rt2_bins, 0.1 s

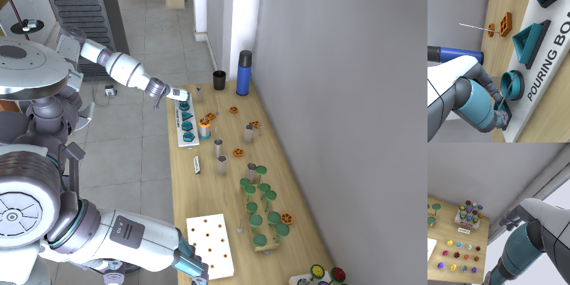R 406 -500 1447, 0 0 -100, 96 -27 0, 119, tips 21 -14 152, 30 130 154, 6 130 155. L 487 681 888, 10 67 -73, -99 14 -1, 10, tips 22 -37 153, 24 -80 155, 9 -55 93. Base. Camera 473 -688 1931, 10 68 -72, 99 -15 0

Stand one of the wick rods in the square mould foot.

0 128 128 128 128 128 128 0 128 128 128 128 128 128 128 128 128 128 128 128 128 128 128 239 128 127 128 128 129 128 128 128 127 128 128 128
